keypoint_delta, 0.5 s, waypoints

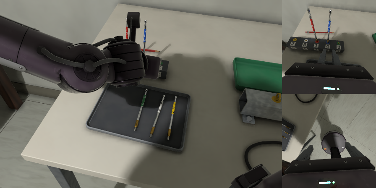R 127 256 12, 0 100 0, 42 0 -91, 110. L 12 370 443, 17 64 75, 98 0 -22, 19. Camera 441, 2 74 67, 100 -3 0

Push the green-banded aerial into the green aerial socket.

R500500500 L506460492486557432486557432
